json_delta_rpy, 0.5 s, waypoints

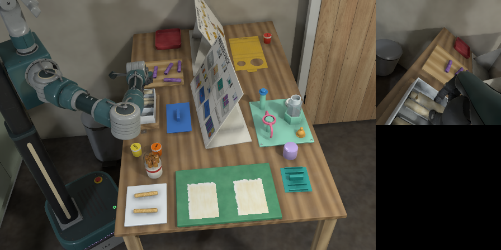R 420 -107 899, 2 1 -100, 51 86 1, 6, tips 16 31 124, 16 60 126, 7 45 64, -10 43 57, -22 41 52. Base. Camera -43 -1378 1995, 33 63 -71, 84 -53 -8

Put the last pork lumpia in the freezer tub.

{"arm": {"position": {"x": -12.1, "y": -11.7, "z": -13.5}, "rotation": {"roll": -0.1, "pitch": 0.4, "yaw": 0.1}, "grip": 0.00, "thumb": {"thumb_x": 0.7, "thumb_y": 6.2, "thumb_z": -1.6}, "index": {"index_x": 0.8, "index_y": -6.2, "index_z": -1.7}, "middle": {"middle_x": -0.1, "middle_y": -0.5, "middle_z": 0.2}, "ring": {"ring_x": -0.3, "ring_y": -0.6, "ring_z": 0.2}, "little": {"little_x": 0.3, "little_y": 0.0, "little_z": -0.1}}}
